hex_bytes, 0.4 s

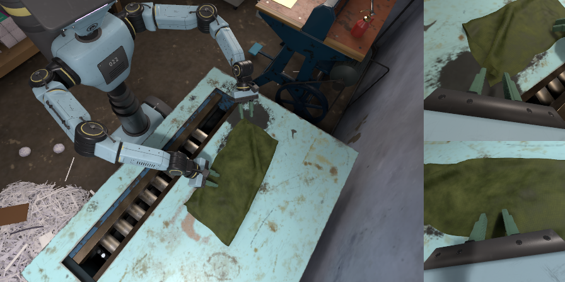R 61 936 230, 72 68 -12, -16 0 -99, 34. L 206 906 534, 17 72 -68, -97 0 -24, 36. Camera 1803, 4 91 40, 100 -5 0

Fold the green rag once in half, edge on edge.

800800800800800800B0B84F8036C17EF7DA817AB2
